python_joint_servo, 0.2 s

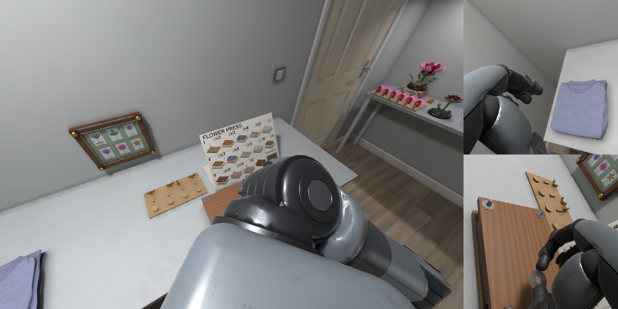R joints -59 9 37 128 70 -60 -52, 141 -485 127, 0 -1 -100, 99 11 0, 9, tips 17 29 108, 25 63 109, 6 45 65, -13 42 58. L joints 67 74 -29 132 78 -101 68, 496 162 578, 0 0 -100, -100 0 0, 96, tips 17 13 122, 29 -106 123, 6 -107 125, -18 -107 121. Torso joints 813. Base. Head -70 45. Camera 78 -77 772, 25 -67 -70, -94 -35 0
right.servo_j([-1.026, 0.159, 0.650, 2.242, 1.229, -1.052, -0.909])
right.gripper.move(0.009)
right.move_thumb(0.017, 0.029, 0.108)
right.move_index(0.025, 0.063, 0.109)
right.move_middle(0.006, 0.045, 0.065)
right.move_ring(-0.013, 0.042, 0.058)
left.servo_j([1.178, 1.285, -0.507, 2.301, 1.369, -1.760, 1.178])
left.gripper.move(0.096)
left.move_thumb(0.017, 0.013, 0.122)
left.move_index(0.029, -0.106, 0.123)
left.move_middle(0.006, -0.107, 0.125)
left.move_ring(-0.018, -0.107, 0.121)
torso.move(0.813)
base.move(0.000, 0.000, 0.000)
head.move(-1.216, 0.778)

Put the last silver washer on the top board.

right.servo_j([-1.033, 0.147, 0.645, 2.166, 1.274, -1.034, -1.006])
right.gripper.move(0.000)
right.move_thumb(0.018, 0.032, 0.106)
right.move_index(0.025, 0.059, 0.108)
right.move_ring(-0.013, 0.041, 0.059)
left.servo_j([1.180, 1.282, -0.510, 2.299, 1.366, -1.761, 1.179])
head.move(-1.215, 0.777)
